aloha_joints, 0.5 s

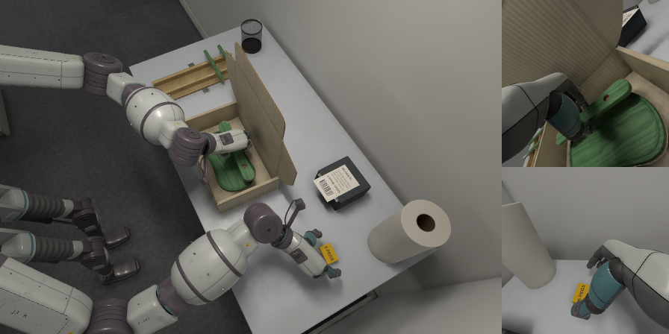R joints 47 41 -22 84 -1 -78 120, 843 -568 71, 64 -3 -77, -5 -100 0, 64, tips 22 1 153, 22 116 154, 8 55 93. L joints 72 6 -72 88 4 -96 61, 748 -140 68, 17 27 -95, -98 1 -18, 28, tips 21 -32 153, 29 -80 154, 6 -82 153. Torso joints 521. Base. Camera 574 -627 992, 19 39 -90, 90 -43 0
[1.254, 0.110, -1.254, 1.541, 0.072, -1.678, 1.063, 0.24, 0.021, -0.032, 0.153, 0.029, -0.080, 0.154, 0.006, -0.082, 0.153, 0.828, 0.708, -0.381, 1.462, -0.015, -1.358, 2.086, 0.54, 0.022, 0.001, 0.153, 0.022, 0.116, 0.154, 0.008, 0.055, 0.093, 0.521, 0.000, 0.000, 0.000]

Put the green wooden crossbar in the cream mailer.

[1.228, 0.111, -1.271, 1.514, 0.050, -1.639, 1.083, 0.11, 0.024, -0.057, 0.145, 0.029, -0.064, 0.149, 0.006, -0.075, 0.151, 0.829, 0.708, -0.381, 1.462, -0.015, -1.358, 2.086, 0.54, 0.022, 0.001, 0.154, 0.022, 0.116, 0.154, 0.008, 0.054, 0.092, 0.521, 0.000, 0.000, 0.000]
